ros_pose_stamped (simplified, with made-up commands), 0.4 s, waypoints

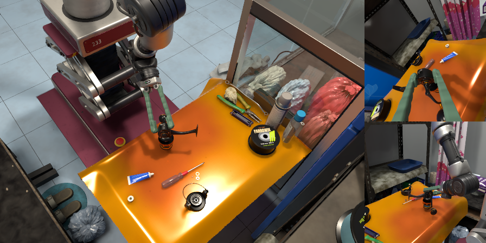R 465 -23 123, 80 -30 -53, -55 -72 -42, 41. Camera 898 -342 909, -42 40 -82, 64 77 4
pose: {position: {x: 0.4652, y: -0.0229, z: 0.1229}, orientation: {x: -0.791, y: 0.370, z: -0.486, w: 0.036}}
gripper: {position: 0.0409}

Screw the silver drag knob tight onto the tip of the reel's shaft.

pose: {position: {x: 0.4683, y: -0.0281, z: 0.1236}, orientation: {x: -0.853, y: 0.189, z: -0.466, w: 0.140}}
gripper: {position: 0.0318}
